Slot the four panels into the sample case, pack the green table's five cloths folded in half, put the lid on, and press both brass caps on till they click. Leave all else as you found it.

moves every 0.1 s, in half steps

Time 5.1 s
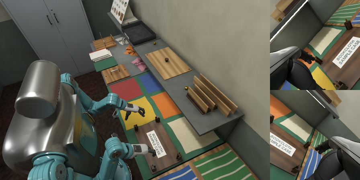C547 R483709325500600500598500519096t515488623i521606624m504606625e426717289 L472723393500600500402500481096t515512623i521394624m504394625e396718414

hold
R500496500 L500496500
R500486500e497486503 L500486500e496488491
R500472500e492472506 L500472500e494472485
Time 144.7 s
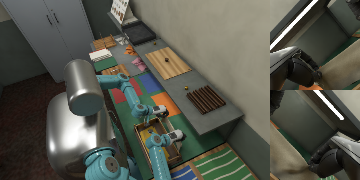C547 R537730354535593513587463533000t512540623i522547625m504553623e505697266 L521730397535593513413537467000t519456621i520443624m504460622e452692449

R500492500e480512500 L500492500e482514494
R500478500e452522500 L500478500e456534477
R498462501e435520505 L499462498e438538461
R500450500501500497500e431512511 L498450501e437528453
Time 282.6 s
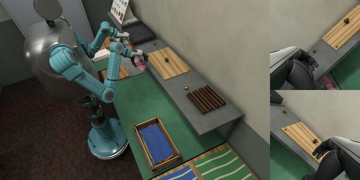C547 R488670466516598506592482535058t515510624i521584626m504583626e434674405 L466669526516598507408517465044t515483624i521424626m504424625e384676528

hold
hold
hold
R502500499 L502500499
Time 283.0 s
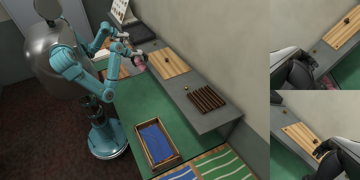C547 R488670466516598506592482535058t515510624i521584626m504583626e434674405 L466669526516598506408517465044t515483624i521424626m504424625e384676528

R510500504e513494501 L513500505e510492518
R524500510499500503500e526486500 L526500511499500503500e519482535
R537500517e539478501 L542502517e531472548
R547500519498500505500e550470501 L555502523497500503500e538464554
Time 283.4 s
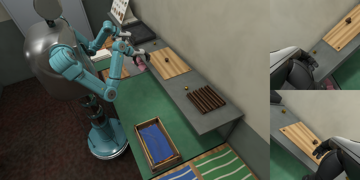C547 R493670468515599506592484535058t515510624i521584626m504583626e439672406 L471670528515599506408516465044t515483624i521424626m504424625e388672535

R554500521498500505500e560462499 L563502526497500503500e543462545
R559498523498500505500e559456497 L568500528497500503500e546462526
R562498524500500504500e549460508 L570502527498500505500e545458525
R559498523500500504500e542460513 L570502527e546458522
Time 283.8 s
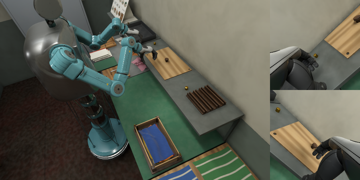C547 R505669473511599504593488535058t515510624i521584626m504583626e451663406 L485670534511599505407512465044t515483624i521424626m504424625e398664542

R558500525498500505500e542460513 L568502528499500503500e543462510
R560502525498500505500e538460519 L567504526497500503500e544458507
R559504523500500504500e535458516 L569508525497500503500e543452510
R559506523500500504500e531458517 L569512525499500503500e541448511
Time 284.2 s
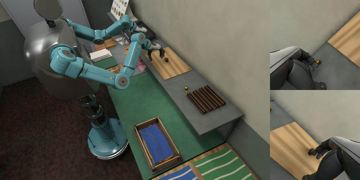C547 R517670478507600502593493535058t515510624i521584626m504583626e460654410 L499671540507600503407508464044t515483624i521424626m504424625e408654545

R559510523500500504500 L567518526499502503500e543448504
R558512524 L565520525497502503500e544452490
R552512521499498503500 L559520523497500503500
R544510518 L553518517
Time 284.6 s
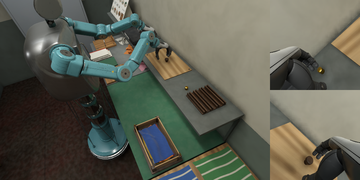C547 R530672483503600501593497535058t515510624i521584626m504583626e464646417 L513675545504600501407504464044t515483624i521424626m504424625e417643543

R532508515 L540514512500500500500
R521506509500500500500 L527510508
R510502504 L514506503
L504502500500500500500
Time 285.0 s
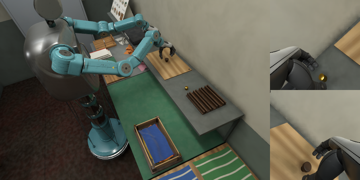C547 R535674485502600501593498536058t515510624i521584626m504583626e465642421 L519677547503600501407504464044t515483624i521424626m504424625e422637539

hold
hold
R501506502t500503500i500498500m500497500 L499506498t500496500i500503500m500503500
R502514504t500505500i500495500m500495500 L500512500t500494500i500505500m500505500
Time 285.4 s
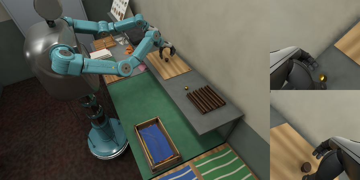C547 R535674485503600501593497536058t515511624i521583626m505583626e465642421 L519678547503600501407503464043t515482624i521424626m504424625e422637539

R501520502t500505500m500494500 L500518500i500505500m500505500
R500520500t500505500i500495500m500494500 L500520500t500498500i500502500m500501500
R500520500t500504500i500495500 L499518498t501490498i500507499m500503499
R500518500i500497500 L502516499t500499500i500502500m500501500
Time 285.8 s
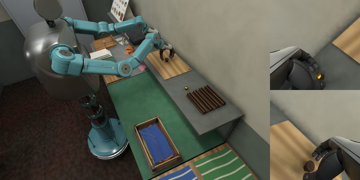C547 R535678485503600501593497536045t515516624i521577626m505576626e464643421 L519681547503600501407503464033t515476624i521429625m504428625e422638538

R500514500t500510499i500493499m500496499 L500512500t501492499i500506499m500504499
R500508500t500501500i500498500m500500499 L500506500t500503501i500498500m500501500
Ri500501500 L500504500
Ri500503500
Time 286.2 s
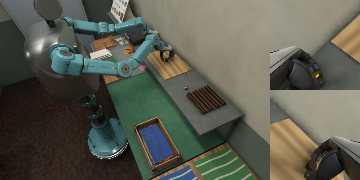C547 R535680485503600501593497536039t515520624i521574625m505574625e464644421 L519683547503600501407503464028t516474624i521431625m504431625e422639538

hold
hold
Rt500503500i500497500m500498501 Lt500497500i500502500m500502500
Rt500506500i500495500m500496500 Lt500495500i500504500m500504500
hold
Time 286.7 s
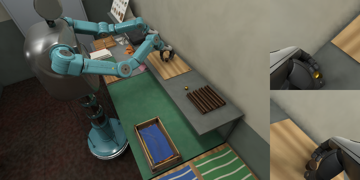C547 R535680485503600501593497536035t515522624i521572625m505573625e464644421 L519683547503600501407504464025t515472624i521433625m504433625e422639538

Rt500505500i500495500m500495500 Lt500496500i500504500m500504500
Rt500504500i500496500m500496500 Lt500496500i500504500m500504500
Rt500504500i500496500m500496500 Li500504500m500504500
Rt500504500i500495500m499495500 Lt499496500i500504500m500504500
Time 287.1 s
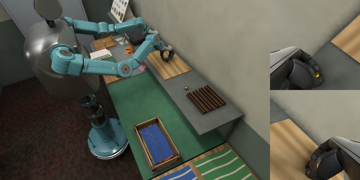C547 R535680485503600501593497536026t515527624i521567625m505568625e464644421 L519683547503600501407504464016t516468624i521437625m504437625e422639538

Rt500504500 Lt499496500i500504500m500504500
Rt500502500i500495500m500496500 Lt500498500i500504500m500499500
Rt500499500i500501500m500495500 Lt500501500i500504500m500499500
Rt500505499i500497499m500499500 Li500505500
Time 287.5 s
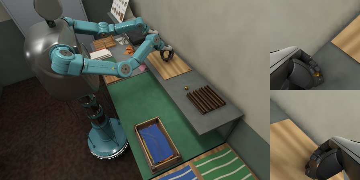C547 R535680485503600501593497536023t515527625i521565626m504564626e464644421 L519683547503600501407504464014t515468625i521441626m504437625e422639538

R500502500t501517495i499490497m500496498 Lt500492498i500503499m500503499
Rt502522493i499486496m500495497 Lt502481494i499508497m500506498
Rm501494497 Lt502480494m500506498
Lt502482494i499509496m500507498
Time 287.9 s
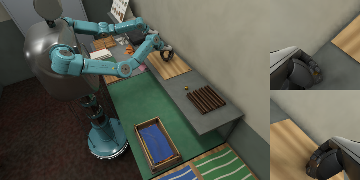C547 R535680485503600501593497536019t515530624i521564625m504564625e464644421 L519683547503600501407503464007t516462624i521443625m504437626e422639538

Rt502521494i499487496m501493498 Lt501484494i499510496m501509497
Rt502521493 Lt501483494i499511496m501511496
Ri499486495 Lt500483493
Rt502522492m500493497 Lt500482493m501511495
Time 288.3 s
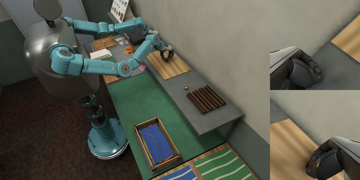C547 R535680485503600501593497536019t515530624i521564625m504564625e464644421 L519683547503600501407504464006t516462624i521445624m504438626e422639538

Rt502523492i499485495 Li500510496m501511495
Lt501481492m501512495
Rt502524491m500492497 Lt496512499i499493500m500492500
Ri500484495 Lt497511499i498493500m500493499
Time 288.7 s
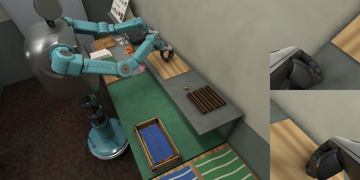C547 R535680485503600501593497536018t515530624i521564625m504564625e464644421 L519683547503600501407504464010t515465623i521444624m504435626e422639538

Rt502525491i500484494 Lt498512500m500493499
Rt503527489i499482493m501491496 Lt499510500i498493499m500494500
Lt499502501i500493500m500499501
Li501491501
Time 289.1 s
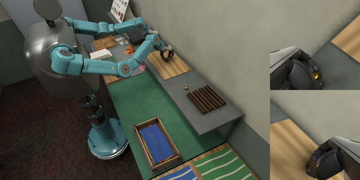C547 R535680485503600501593497536018t515530624i521563625m504563625e464644421 L519683547503600501407504464028t513475623i519435624m504429626e422639538

hold
hold
Li501499501
Lt499500500
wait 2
L499500503
